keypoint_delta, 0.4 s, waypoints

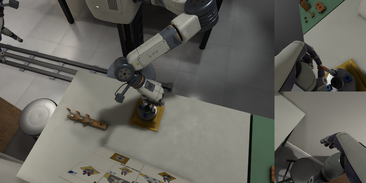R -564 543 520, 0 100 0, -32 0 -95, 96, tips 15 -12 123, 21 106 124, 4 106 125, -13 107 122, -28 104 102. L 25 702 324, 7 100 -3, -94 8 32, 3, tips 17 -32 106, 19 -57 108, 7 -44 64, -10 -41 57, -20 -38 54. Camera 834, -6 87 48, 100 7 0

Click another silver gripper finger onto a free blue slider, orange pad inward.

R500500500 L468474498483502510506500488t500508500i499487499m500500509r499499506l500500503
